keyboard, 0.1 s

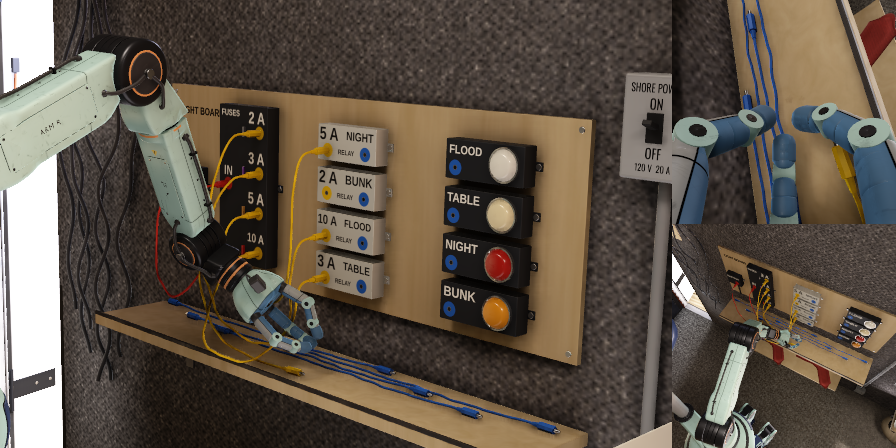R -33 515 1783, 77 59 -23, -58 80 14, 14, tips 0 -15 147, 13 8 146, -13 8 147. Base. Camera 583, 0 18 98, 100 -2 0

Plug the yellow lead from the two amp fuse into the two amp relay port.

> d7 f7 w5 e1
